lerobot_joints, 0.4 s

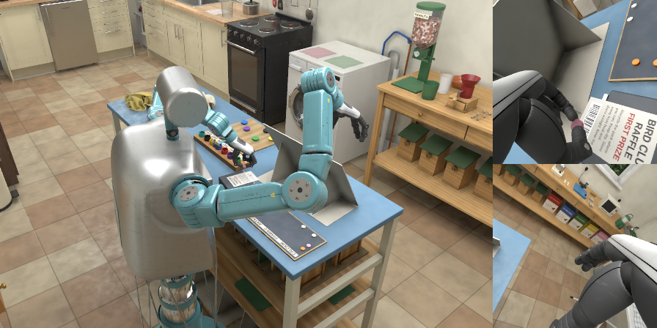R joints 114 38 -55 90 75 -113 44, 489 -231 487, 0 0 -100, 100 0 0, 96, tips 15 -12 123, 21 106 124, 4 106 125. L joints 83 82 -94 140 51 -51 44, 372 260 116, 0 0 -100, -91 42 0, 4, tips 18 -33 106, 18 -59 108, 7 -44 65. Torso joints 369. Base. Camera -134 -1122 1090, 29 79 -55, 94 -35 0
{"right_j1.pos": 113.9, "right_j2.pos": 37.8, "right_j3.pos": -54.8, "right_j4.pos": 89.5, "right_j5.pos": 74.7, "right_j6.pos": -113.2, "right_j7.pos": 44.3, "right_grip.pos": 100, "right_thumb_x.pos": 15.0, "right_thumb_y.pos": -12.0, "right_thumb_z.pos": 123.1, "right_index_x.pos": 21.2, "right_index_y.pos": 105.6, "right_index_z.pos": 124.3, "right_middle_x.pos": 4.0, "right_middle_y.pos": 106.3, "right_middle_z.pos": 125.3, "left_j1.pos": 82.7, "left_j2.pos": 82.4, "left_j3.pos": -94.2, "left_j4.pos": 139.6, "left_j5.pos": 51.2, "left_j6.pos": -51.5, "left_j7.pos": 44.4, "left_grip.pos": 4, "left_thumb_x.pos": 17.7, "left_thumb_y.pos": -33.0, "left_thumb_z.pos": 106.4, "left_index_x.pos": 18.1, "left_index_y.pos": -59.0, "left_index_z.pos": 108.4, "left_middle_x.pos": 6.7, "left_middle_y.pos": -44.4, "left_middle_z.pos": 64.6, "t1.pos": 368.6, "forward.pos": 0.0, "left.pos": 0.0, "turn_left.pos": 0.0}

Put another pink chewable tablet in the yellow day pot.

{"right_j1.pos": 114.0, "right_j2.pos": 37.8, "right_j3.pos": -54.8, "right_j4.pos": 89.5, "right_j5.pos": 74.7, "right_j6.pos": -113.2, "right_j7.pos": 44.3, "right_grip.pos": 100, "right_thumb_x.pos": 15.0, "right_thumb_y.pos": -12.0, "right_thumb_z.pos": 123.1, "right_index_x.pos": 21.2, "right_index_y.pos": 105.6, "right_index_z.pos": 124.3, "right_middle_x.pos": 4.0, "right_middle_y.pos": 106.3, "right_middle_z.pos": 125.3, "left_j1.pos": 81.8, "left_j2.pos": 93.0, "left_j3.pos": -93.1, "left_j4.pos": 136.7, "left_j5.pos": 59.2, "left_j6.pos": -46.0, "left_j7.pos": 33.4, "left_grip.pos": 0, "left_thumb_x.pos": 17.4, "left_thumb_y.pos": -35.1, "left_thumb_z.pos": 105.1, "left_index_x.pos": 19.3, "left_index_y.pos": -55.7, "left_index_z.pos": 105.9, "left_middle_x.pos": 6.7, "left_middle_y.pos": -44.5, "left_middle_z.pos": 64.6, "t1.pos": 368.6, "forward.pos": 0.0, "left.pos": -0.1, "turn_left.pos": 0.0}
